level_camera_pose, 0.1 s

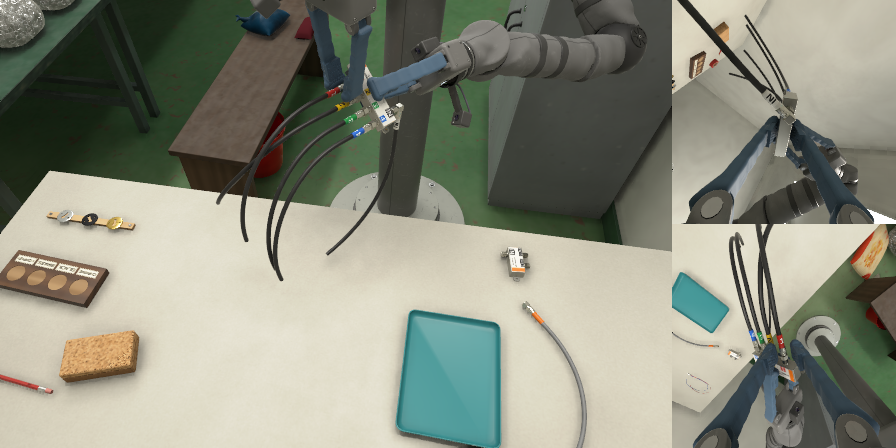R -5 416 585, 4 100 5, -65 -1 76, 21. L 38 442 596, -78 -14 -61, 47 -77 -43, 16. Camera 753, -3 78 62, 100 4 0
R499604396504600505435499576021 L509610399422486439547423457016

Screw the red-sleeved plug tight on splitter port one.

R499605396504600505435499576021 L508611400423483438561452437000
